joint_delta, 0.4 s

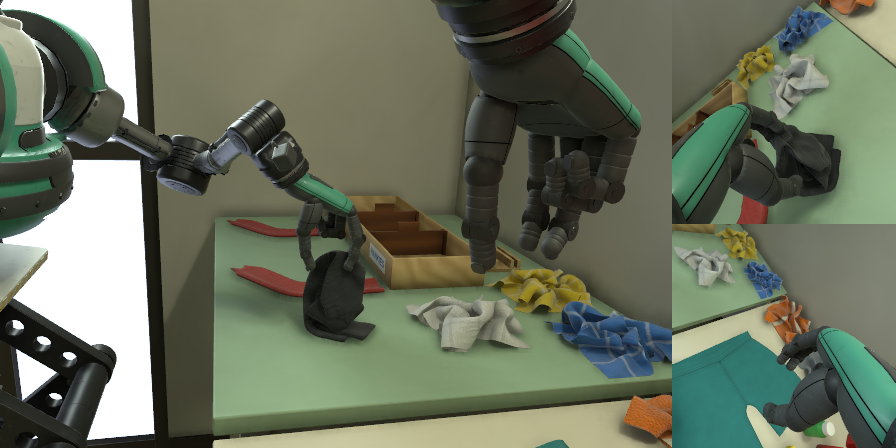R joints -4 103 23 101 112 -61 -12, 503 -380 278, -1 1 -100, 89 45 0, 49, tips 15 15 125, 23 79 126, 6 79 126, -10 40 66, -22 39 59. L joints 60 34 -60 122 27 -99 70, 476 61 113, 1 -1 -100, -100 -7 -1, 40, tips 15 -19 124, 24 -75 126, 6 -73 125, -10 -40 66, -21 -39 60. Torso joints 220. Base. Camera 312 -685 377, 22 94 -26, 98 -21 4

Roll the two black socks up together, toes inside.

R502499500502498499502500t500500500m500500500r500500500l500499499 L468568507562511566458501t500500500i499500499m500499500r500500500l500500500 B500500500
